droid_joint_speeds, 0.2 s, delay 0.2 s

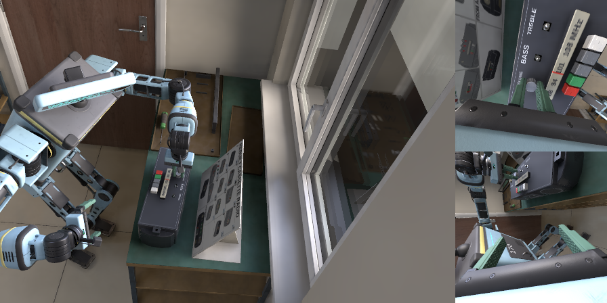R joints 108 89 -67 110 149 -80 -3, 394 -327 233, -5 85 -52, 37 -47 -80, 108. L joints 126 17 -86 87 -87 95 -4, 536 45 133, 0 0 -100, -96 -27 0, 21. Torso joints 336. Base. Camera 938 -901 1461, -15 65 -75, 92 36 13

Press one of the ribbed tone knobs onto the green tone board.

[0.00, 0.00, 0.00, 0.00, 0.00, 0.00, 0.00, 0.02, -0.03, 0.01, -0.02, 0.00, -0.03, -0.03, -0.01, 0.89, -0.001, 0.000, 0.000, 0.00]
